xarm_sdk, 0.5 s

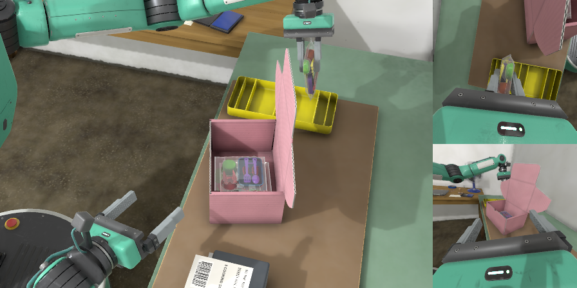R 547 -136 215, 43 90 -7, 86 -39 32, 110. L 796 355 182, 17 -43 -89, -98 5 -21, 24. Base. Camera 765 -696 1022, -12 67 -74, 98 19 1
right.set_servo_cartesian([546.7, -136.1, 214.7, 102.4, -70.7, 142.4])
right.set_gripper_position(850)
left.set_servo_cartesian([795.9, 354.9, 181.9, -166.6, -24.1, -98.4])
left.set_gripper_position(188)
base.move(0.0, 0.0, 0.0)

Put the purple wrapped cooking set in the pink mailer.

right.set_servo_cartesian([546.5, -135.6, 214.9, 102.4, -70.7, 142.4])
left.set_servo_cartesian([685.3, 344.9, 211.5, -162.5, -23.6, -95.7])
left.set_gripper_position(143)
